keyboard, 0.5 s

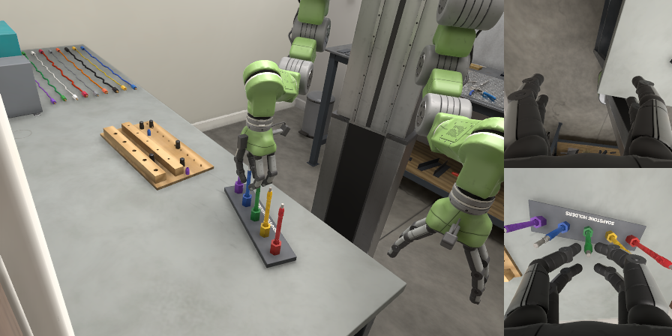R 46 521 754, 0 100 0, 57 0 -82, 19, tips 19 -17 146, 18 18 147, -18 17 146, -18 -17 146. L 379 493 469, 0 100 0, -76 0 65, 126, tips 18 74 147, 18 -74 147, -18 -74 147, -18 74 147. Base. Camera 670, 4 54 84, 100 -8 0

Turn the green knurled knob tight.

R> d17 r1 s6 q63
